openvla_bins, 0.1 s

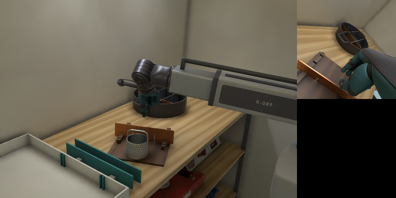R -14 53 1184, -4 93 37, 22 -35 91, 15, tips 15 32 122, 24 62 123, 6 62 123, -9 31 79, -18 32 71. Base. Camera 614, 4 -93 -37

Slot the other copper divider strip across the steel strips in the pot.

128 129 127 128 128 128 41 128 128 128 128 128 128 128 128 128 128 128 128 128 128 128 128 128 128
